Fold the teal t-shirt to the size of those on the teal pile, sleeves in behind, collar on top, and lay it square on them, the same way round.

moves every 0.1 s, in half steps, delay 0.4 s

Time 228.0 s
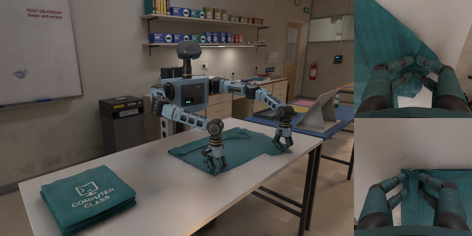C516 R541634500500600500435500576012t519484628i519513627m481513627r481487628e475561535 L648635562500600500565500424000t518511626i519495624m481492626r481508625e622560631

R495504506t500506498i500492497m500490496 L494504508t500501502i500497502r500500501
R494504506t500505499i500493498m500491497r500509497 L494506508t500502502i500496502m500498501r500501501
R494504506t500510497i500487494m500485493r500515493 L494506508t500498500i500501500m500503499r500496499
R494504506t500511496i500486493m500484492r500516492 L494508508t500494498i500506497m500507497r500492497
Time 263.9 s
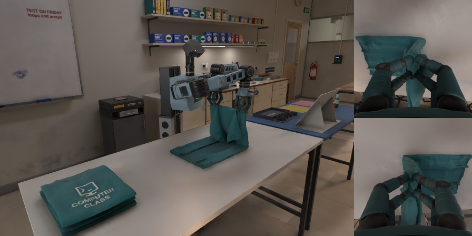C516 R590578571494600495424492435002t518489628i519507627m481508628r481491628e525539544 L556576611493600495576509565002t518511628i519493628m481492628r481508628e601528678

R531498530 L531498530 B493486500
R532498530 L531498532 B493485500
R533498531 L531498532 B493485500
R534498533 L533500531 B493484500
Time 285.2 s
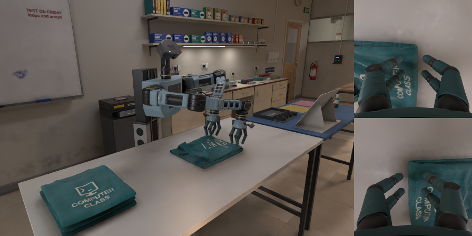C516 R585626569488599490425484436037t518473631i519527631m481527631r481473631e522559545 L552626607488599490575516564038t519527631i519473631m481473631r481527631e574541681

hold
R496506501502500499500
hold
hold
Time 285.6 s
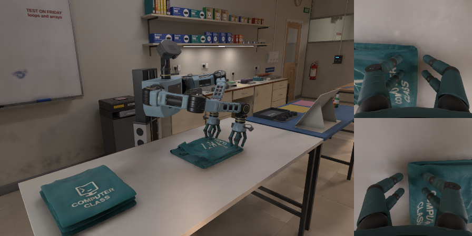C516 R584630569489599490425485436038t518473631i519527631m481527631r481473631e521561544 L551630607489599491575514564038t519527631i519473631m481473631r481527631e575542678

R497498499
L498500501
hold
hold
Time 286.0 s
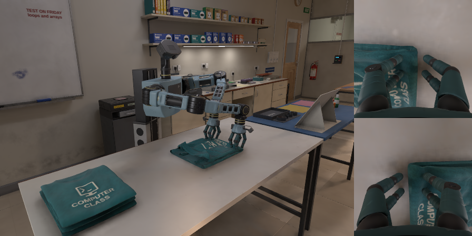C516 R584632569490599491425486435038t518473631i519527631m481527631r481473631e521562544 L551632607489599491575514564039t519528631i519473631m481473631r481527631e575543677

R498502501 L498502501
R498504501i500501500
R497506499 L497504499
R496506499
R496508499 Li500500501
L498502501
L498502501
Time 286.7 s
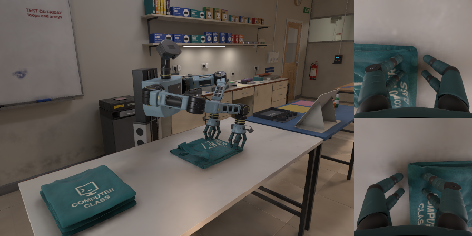C516 R584632569490599491425486435038t518473631i519527631m481527631r481473631e521562544 L551632607489599491575514564039t519528631i519472631m481473631r481527631e575543678

Rm500501500 L498504501m500499500
hold
R497504499
Rt500499499 L497502499i500500499
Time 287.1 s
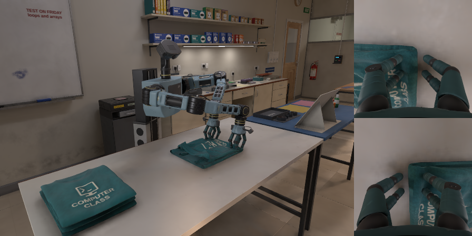C516 R584633569490599491425486435038t518473631i519527631m481527631r481473631e521562544 L551632607489599491575514564039t519528631i519472631m481473631r481527631e575543677

R497506499 L497504499
Rm500502500
hold
R497504499
Rt500500501r500499500
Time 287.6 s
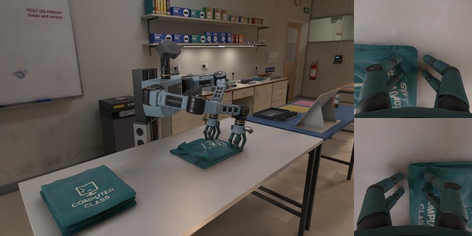C516 R584633569490599491425486435038t518473631i519527631m481527631r481473631e521562544 L551633607489599491575514564039t519528631i519473631m481473631r481527631e575544677

Rm500501501 L498504501
R497506499
Li500499501
Lm500498500
L497504499
hold
hold
hold
Lr500501501
Rt501500500
Lm500499501
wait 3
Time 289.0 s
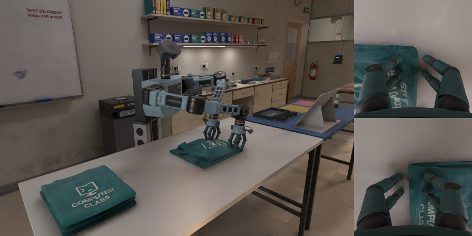C516 R584633569490599491425486435039t519472631i519528631m481528631r481472631e521562544 L551633607489599491575514564039t519528631i519472631m481472631r481527631e575544677

hold
hold
Rr500500501
Ri500500501
Rt499500500
Rm500501500
hold
hold
Lm500499500
Lr500502500
Ri500500499
hold
hold
hold
Rr500499500
Ri500500501
hold
hold
Rt501500500
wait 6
Rt500502499i500496499m500496499r500504499 Lt500497499i500504499m500504499r500496499
R495506497498500501500t500507499i500490498m500490498r500510498 L497504499t500493499i500511498m500511498r500489498
Rt500512497i500481495m500481495r500519495 L495504497498500501500t500487497i500521494m500520494r500480494
R493504498497500503500t500518494i500472489m500472490r500527490 L495504497t500481494i500530489m500529489r500471489
R495504497t500512497i500480494m500481494r500518494 L496504499499500503500t500489497i500518494m500518494r500483495
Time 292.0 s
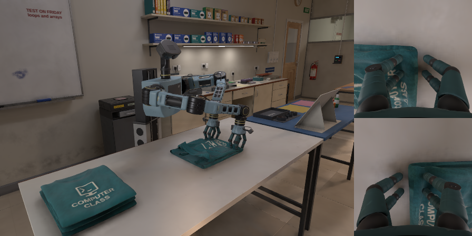C516 R584633569490599491425486435039t519473631i519527631m481528631r481472631e521562544 L551633607489599491575514564039t519528631i519473631m481473631r481528631e575544677

R495504497497500503500t500503500i500493499m500495499r500504500 L496504499499500503500t500507503i500489504m500489504r500512505
Rt500498502i500501502m500499501r500499502 L495504497497500503500t500509505m500488505
R495504497499500503500t500498502i500503502m500501502r500498502 L495504497497500503500t500509504i500485505m500488505r500515505
R492504496499500503500t500500501i500500501m500499501r500501500 L492502496497500503500t500500501i500499501m500499501r500499500
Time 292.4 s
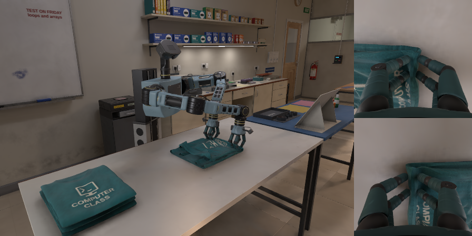C516 R583633568489599490425485435015t519484628i519515628m481514628r481488627e521562544 L550633606489599490575515564013t519516628i519487627m481487627r481512627e575544677

R492506494497500503500i500500501r500502500 L492504496t500494498i500509498m500509498r500488497
R492504496497500503500t500505499i500495499m500494499r500507498 L492506496497498503500t500488495i500520493m500519493r500479492
R494504495497500503500t500506498i500493498m500492498r500509497 L494504495t500482492i500527488m500526488r500473487
R494504495t500511496i500487495m500486494r500516493 L495502497497500503500i500522490r500478490
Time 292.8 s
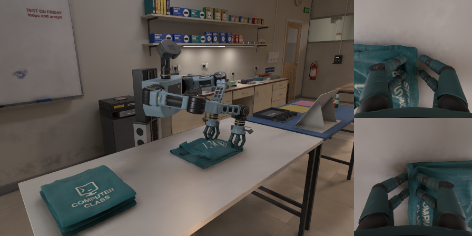C516 R583633568487598488426483436011t519485629i519511628m481513628r481487629e521562545 L550633606487598488575517564025t519521631i519479631m481479631r481522631e575545678

R494504495497500503500t500512495i500485493m500484492r500518492 L497502497t500488495i500521490m500522489r500481491
R492504494t500516492i500478488m500477487r500525487 L497504497499500503500t500485494i500525486m500527485r500476487
R492504494497500503500t500516493 L494504495499500503500t500485493i500526484m500528484r500475485
R492504494497500503500t500518491i500474485m500473484r500527484 L494504495497500503500t500484493i500527484m500529483r500474484
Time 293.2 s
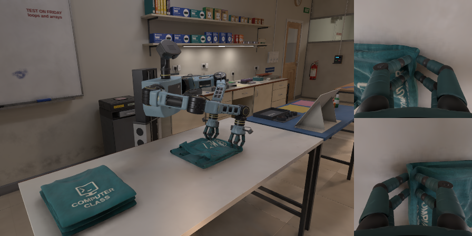C516 R582633567486598487426480436007t519487629i519510628m481511628r481488629e521562545 L549633605486598487574519564005t519512628i519491628m481488629r481508627e575545678

Rt500519491r500528484 L494502495497500503500
R494504495497500503500i500474484r500528483 L497502497497500503500i500527483m500529482
Rm500472483 L497504497497500503500r500473484
R497506497497500505500 Li500528483
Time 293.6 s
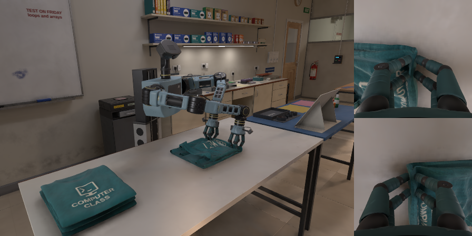C516 R582633567484598485426478436005t519488629i519509628m481511628r481490628e522562545 L549633605484598486574521564003t519510627i519491628m481489629r481508628e575546678

Ri500473484 L497504499497500503500t500484492r500473483
hold
R497504497
R497504497498500501500
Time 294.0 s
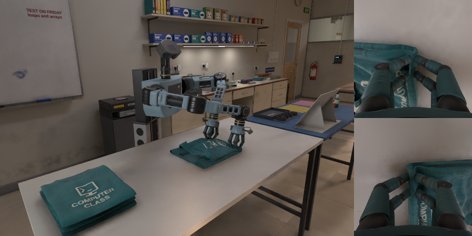C516 R581633566483597484426476437005t519488629i519509628m481511628r481490628e522562546 L548633604482597484574524563002t519510627i519491628m481489629r481508628e575546679

hold
R497506497
L497506499
hold
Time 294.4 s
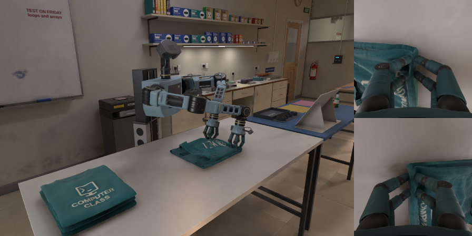C516 R581633566481597483427475437005t519488629i519509628m481511628r481490628e522563548 L548633604481597483573526563002t519510627i519491628m481489629r481508628e575547680

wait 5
L497504499
R497496497e500496500 L497496499e499496498
R497482497e500482500 L497482499e499482498
R497462497e499466498 L497462499e500466500
R497446499e499452498 L497446499e501452502
R496444501i500473483e500450500 L498444501i500528482e501450502
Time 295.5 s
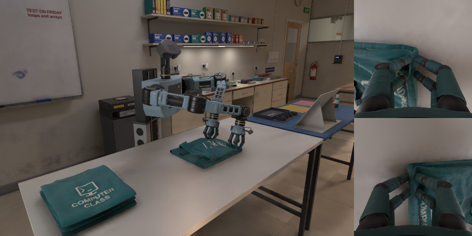C516 R581633566481597483427474437005t519488629i519509628m481511628r481490628e522563548 L548633604481597483573526563002t519510627i519491628m481489629r481508628e575547680

R496444501e501450502 L496446501m500530482e500450500
R496448501e501452504 L498448501e500452500
R497450499e501452504 L498450501e500452500
R497452499e501454504 L498452501e500454500
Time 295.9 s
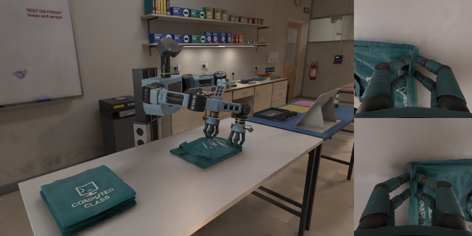C516 R581629566481597483427474437004t519489629i519509628m481511629r481491628e522558547 L548629604481597483573526563002t519510627i519492629m481489629r481508628e575543680

R497456499e501458504 L498456501e501456497
R498454501e502456506 L498456501e501456497
R498460501e501458508 L497462499e501458496
Re501470508 L497474499e501470496
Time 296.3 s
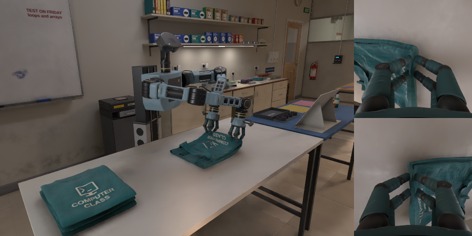C516 R581621566481597483427474437004t519489629i519509628m481511629r481491628e522550547 L548620604481597483573526563002t519510628i519492629m481490629r481508628e575535681

hold
hold
hold
hold
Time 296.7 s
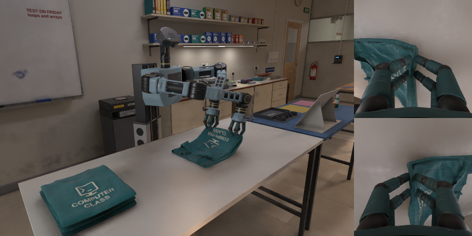C516 R581614566481597483427474437004t519489629i519509628m481511629r481491628e522543547 L548613604481597483573526563002t519510628i519492629m481490630r481508628e575527680

hold
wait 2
L498498501
hold
hold
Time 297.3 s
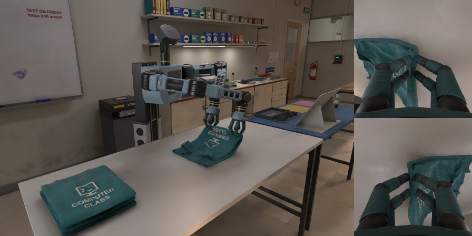C516 R581612566481597483427474437004t519489629i519509628m481511629r481491628e522541548 L548612604481597483573526563002t519510628i519492629m481490630r481508628e575525680

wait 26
R492490496502500499500 L496494499
R490484495 L493488498
R487478492 L490482495
R484474490502500499500 L487478492
R484472488 L484474490502500499500
R484470488 L484470488
R483468486502500499500 L481466487
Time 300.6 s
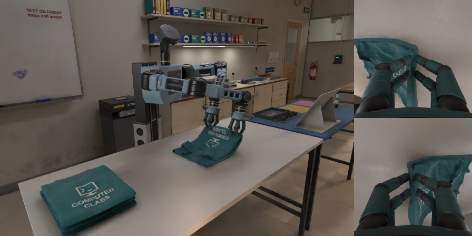C516 R581611566481597483427475437004t519489629i519509628m481511629r481491628e522541547 L548611604481597483573526563002t519510628i519492629m481490630r481508628e575525680

R481464487 L481464487501500497500
R481462485501500497500 L481462487
R479460486 L481460485501500497500
R479458486501500497500 L479458486
